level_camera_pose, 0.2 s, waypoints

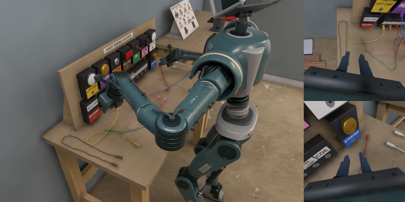R 71 776 1516, -41 64 65, 86 2 51, 28. L -191 609 782, -36 87 34, 68 0 74, 28. Base. Camera 882, 0 59 81, 100 1 0
R518694629459564565586502551028 L452652446464587534568500574028 B500500500

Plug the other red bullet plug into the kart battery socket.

R518694629459564564585502552028 L452652446464587533567500574028 B500447496
